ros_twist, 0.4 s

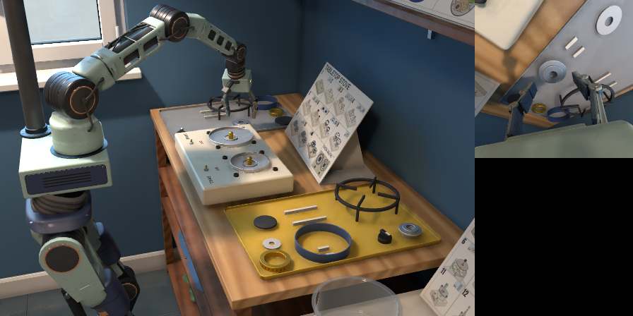R 623 447 901, 18 29 -94, -86 51 0, 88. Base. Camera 47 -1409 1667, 26 86 -44, 96 -29 -1

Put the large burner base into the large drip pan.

twist: {linear: {x: 0.001, y: 0.004, z: -0.072}, angular: {x: 0.00, y: 0.00, z: 0.00}}
gripper: {position: 0.088}
cmd_vel: {linear: {x: 0.000, y: 0.000}, angular: {z: 0.000}}
